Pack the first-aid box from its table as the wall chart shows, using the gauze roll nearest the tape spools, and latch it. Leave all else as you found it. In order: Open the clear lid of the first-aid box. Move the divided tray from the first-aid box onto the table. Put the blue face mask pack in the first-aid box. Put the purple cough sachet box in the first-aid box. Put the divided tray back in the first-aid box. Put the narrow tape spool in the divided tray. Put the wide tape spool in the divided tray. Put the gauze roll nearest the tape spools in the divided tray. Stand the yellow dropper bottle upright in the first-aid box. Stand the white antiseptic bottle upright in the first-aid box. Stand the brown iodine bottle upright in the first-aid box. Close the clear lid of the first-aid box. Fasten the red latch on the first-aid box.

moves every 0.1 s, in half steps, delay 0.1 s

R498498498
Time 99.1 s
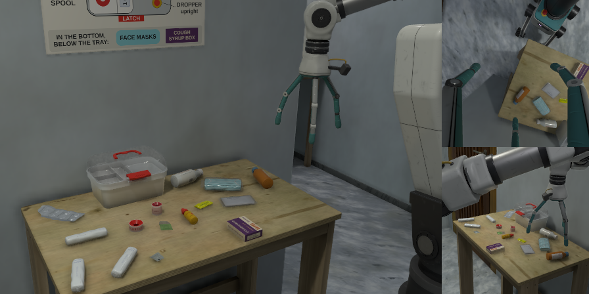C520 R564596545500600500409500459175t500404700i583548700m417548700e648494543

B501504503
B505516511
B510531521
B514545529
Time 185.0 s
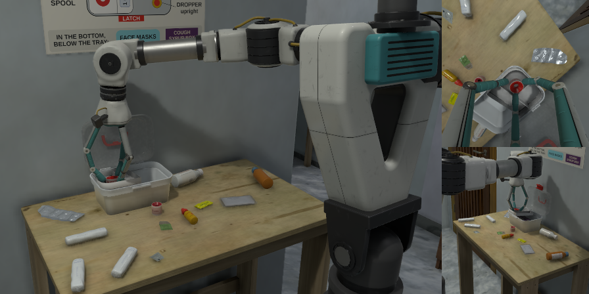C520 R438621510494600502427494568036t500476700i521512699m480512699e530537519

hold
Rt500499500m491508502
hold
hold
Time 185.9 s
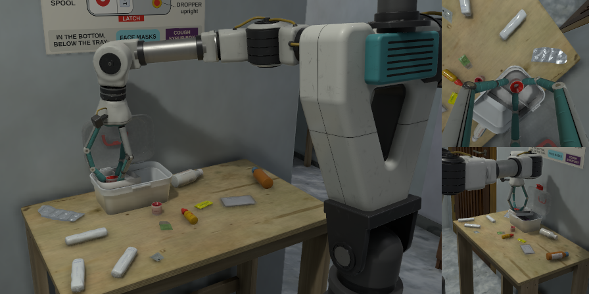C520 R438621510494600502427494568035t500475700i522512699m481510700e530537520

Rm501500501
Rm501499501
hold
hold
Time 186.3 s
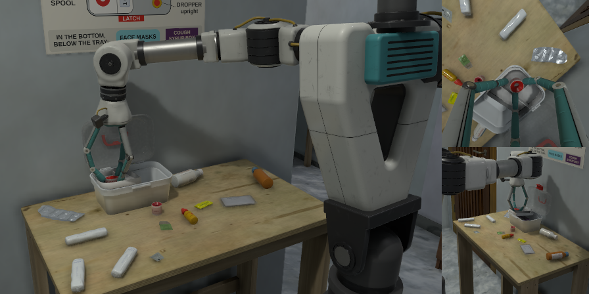C520 R438621511494600502427494568034t500475700i522512699m483509701e530537520

hold
Ri498499500m501500501
Ri499500500
R500500496500498500500i499500500m499500500
R500494498t500499500i501501500m499501500
R500484498500500500500m498501500
R500472502500500498500i501501500
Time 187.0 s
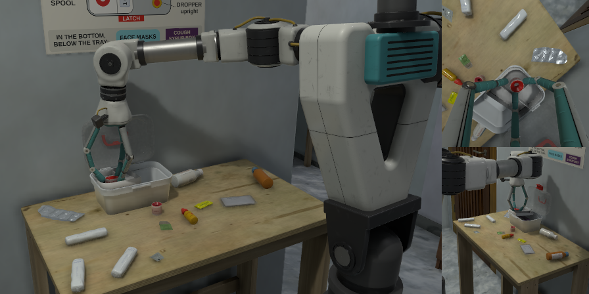C520 R438620511494600502426494567036t500474700i523513700m482510701e530537520

R501468508502494498500
R502472520502482496500t500501500i499500500m496503499
R503484534503470494500i498499500
R504496541503466494500m498502499
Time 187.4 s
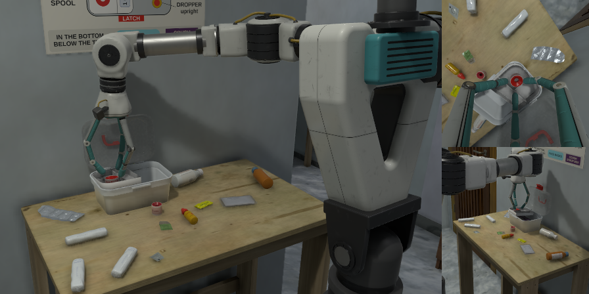C520 R439616514496600503421495561038t500475700i523513700m478512700e530535520

R502506538503468494500
R504516526500476496500
R501526512
R502530502
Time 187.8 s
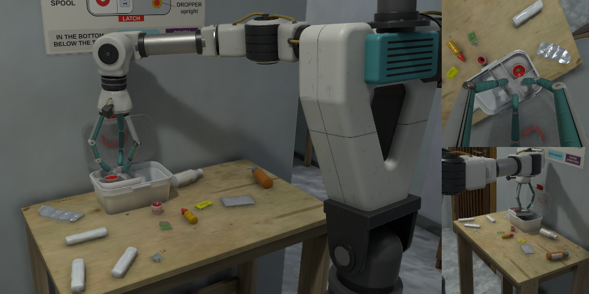C520 R439618520499600503412497548038t500475700i522513700m478513700e530536519

R500528498
R500520498502500500500
R500512498
hold
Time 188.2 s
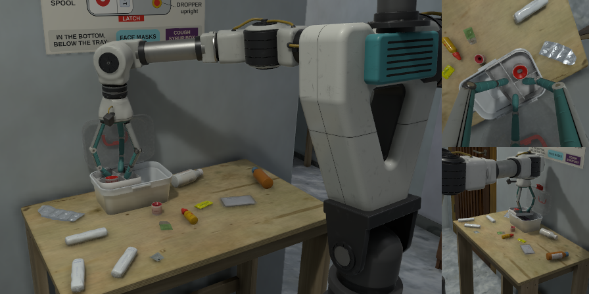C520 R439622520499600503412497547038t500475700i522513700m478513700e529538518

hold
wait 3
Rt500505500i496497500m505497500
hold
Rt500505500i495497500m505497500
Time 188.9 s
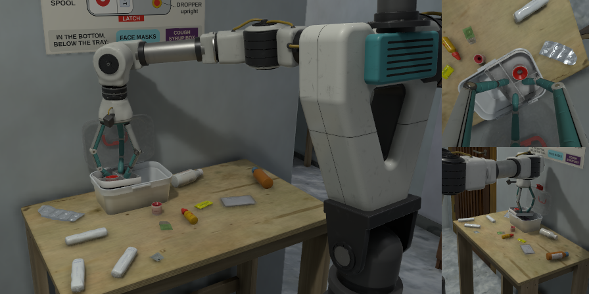C520 R439623520499600503412497547029t500479700i519510700m482511700e529538518

Rt500505500i495498500m505497500
Rt500505500i495498500m505497500
Rt500505500i495498500m505497500
Rt500505500i496497500m505497500
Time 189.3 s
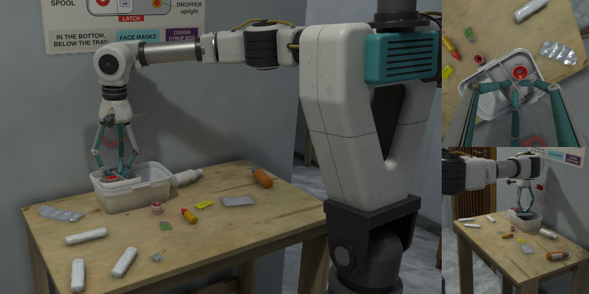C520 R439623520499600503412497547018t500485700i513508700m487507700e529538518

Rt500505500i496497500m505497500
Rt500505500i496497500m505497500
Rt500505500i495498500m505497500
Rt500501500i495498500m506497500
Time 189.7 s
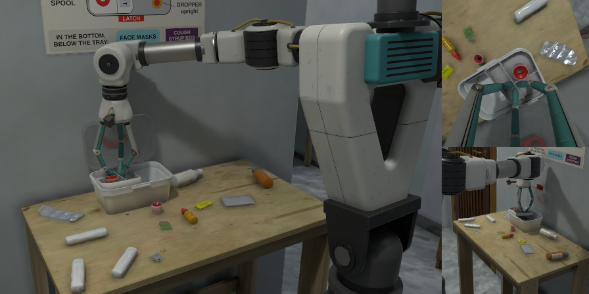C520 R439623520499600503412497547005t500491700i508504700m492504700e529538518

Ri499500500m506497499
Rt500506498i495497498m507496497
Rt500511496i490494495m511494494
Rt500509497i489494495m511494494
Ri489494495m511495495
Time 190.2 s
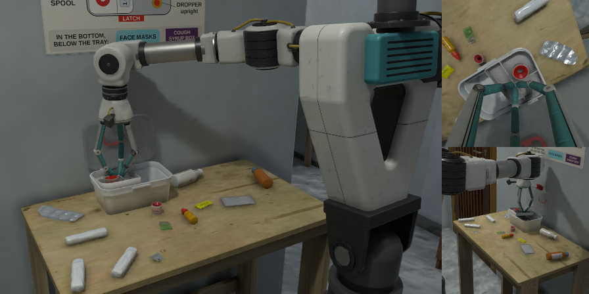C520 R439623520499600503412497547001t500493699i507504699m495502700e529538518

R500496496502500500500
R500494496504500502500
R502490496508500505500
R503488494510498505500
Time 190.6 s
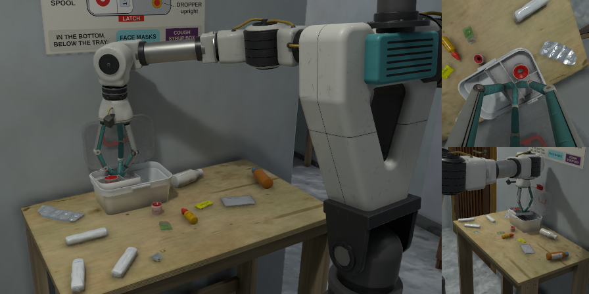C520 R439622520497600505412495547000t500493699i507504699m495502699e530538519

R503488494512498505500
R503490494510498505500
R502492496508500505500
R500494498
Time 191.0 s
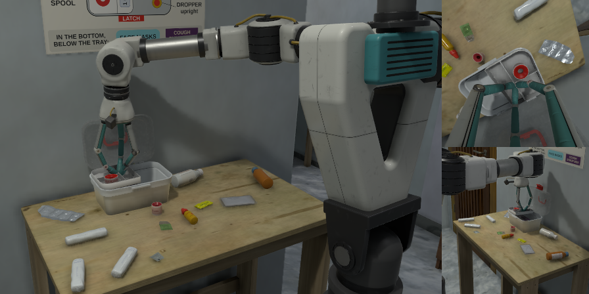C520 R439621520494599511412490546000t500493699i507504699m495502699e531536521

hold
Ri488495495m511496496
hold
hold
